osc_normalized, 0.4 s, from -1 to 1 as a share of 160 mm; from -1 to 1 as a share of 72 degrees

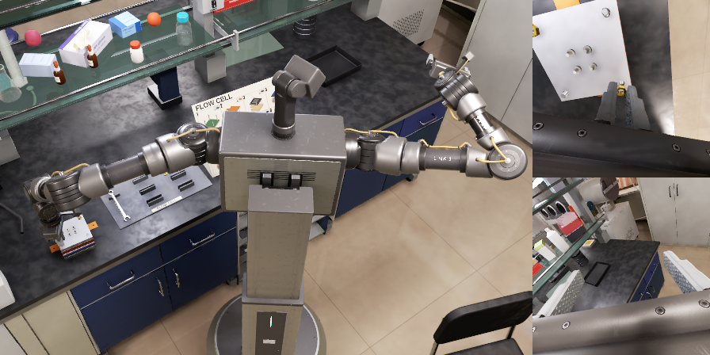R 404 -540 644, 93 -22 -29, -28 -94 -18, 110. L 9 758 105, 0 0 -100, -99 -14 -1, 13. Base. Camera -1045 56 1710, 65 -1 -76, 3 -100 3

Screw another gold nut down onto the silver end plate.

[0.000, 0.000, 0.000, 0.000, 0.000, 0.000, -1.00, -0.001, 0.000, -0.030, -0.002, 0.001, 0.175, 0.80, 0.000, 0.000, 0.000]
